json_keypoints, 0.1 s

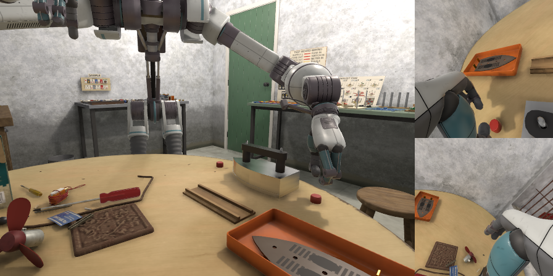R 613 -212 422, 0 0 -100, 100 0 0, 119, tips 21 -14 152, 30 130 154, 6 130 155. L 753 367 59, 0 0 -100, -94 35 0, 17, tips 24 -32 133, 26 -84 134, 8 -54 92. Base. Camera 1236 -54 291, -95 25 -21, 25 97 0
{"right": {"points": [612.8, -211.4, 542.4, 543.1, -211.8, 422.5, 682.1, -211.6, 422.3], "thumb": [21.3, -13.6, 151.9], "index": [30.0, 129.6, 153.6], "middle": [5.7, 130.3, 154.5]}, "left": {"points": [752.5, 366.1, 178.9, 735.5, 372.9, 58.9, 769.9, 360.2, 58.9], "thumb": [24.2, -31.9, 132.8], "index": [25.6, -83.8, 134.4], "middle": [8.3, -54.0, 92.1]}, "base": [0.0, 0.0, 0.000]}

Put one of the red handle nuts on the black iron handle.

{"right": {"points": [612.5, -211.5, 542.3, 542.9, -211.9, 422.4, 681.9, -211.7, 422.2], "index": [30.0, 129.5, 153.6], "middle": [5.7, 130.2, 154.5]}, "left": {"points": [751.3, 365.3, 161.9, 732.7, 372.8, 41.9, 770.2, 358.9, 41.9], "thumb": [24.2, -29.8, 133.4], "index": [25.7, -86.3, 135.0], "middle": [8.3, -54.4, 93.4]}, "base": [-0.1, 0.0, 0.000]}
